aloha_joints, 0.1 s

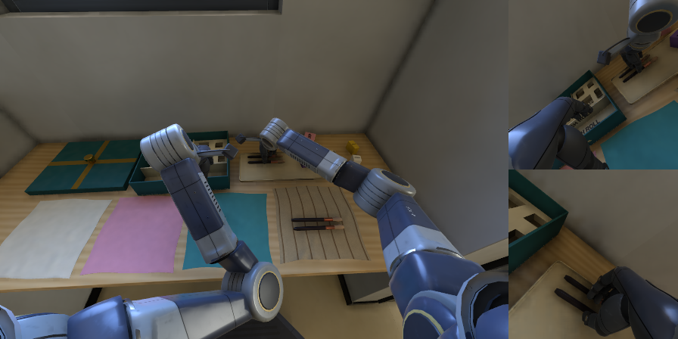R joints 16 69 -76 62 37 -66 49, 666 -75 872, 0 0 -100, 100 -2 0, 20, tips 15 29 125, 21 64 125, 4 64 125, -13 64 121, -27 67 109. L joints -60 55 56 113 -44 -97 -24, 482 114 989, 0 0 -100, -100 0 0, 96, tips 15 12 123, 21 -106 124, 4 -106 125, -13 -107 122, -28 -104 102. Torso joints 557. Base. Camera 113 -5 1417, 67 -4 -74, -5 -100 0
[-1.041, 0.959, 0.974, 1.975, -0.767, -1.701, -0.423, 1.00, 0.015, 0.012, 0.123, 0.021, -0.106, 0.124, 0.004, -0.106, 0.125, -0.013, -0.107, 0.122, -0.028, -0.104, 0.102, 0.275, 1.196, -1.318, 1.078, 0.646, -1.150, 0.861, 0.21, 0.015, 0.029, 0.125, 0.021, 0.064, 0.125, 0.004, 0.064, 0.125, -0.013, 0.064, 0.121, -0.027, 0.067, 0.109, 0.557, 0.000, 0.000, 0.000]

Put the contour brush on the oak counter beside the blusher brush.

[-1.041, 0.959, 0.974, 1.974, -0.767, -1.701, -0.423, 1.00, 0.015, 0.012, 0.123, 0.021, -0.106, 0.124, 0.004, -0.106, 0.125, -0.013, -0.107, 0.122, -0.028, -0.104, 0.102, 0.278, 1.192, -1.321, 1.082, 0.641, -1.148, 0.864, 0.21, 0.015, 0.029, 0.125, 0.021, 0.064, 0.125, 0.004, 0.064, 0.125, -0.013, 0.064, 0.121, -0.027, 0.067, 0.109, 0.557, 0.000, 0.000, 0.000]
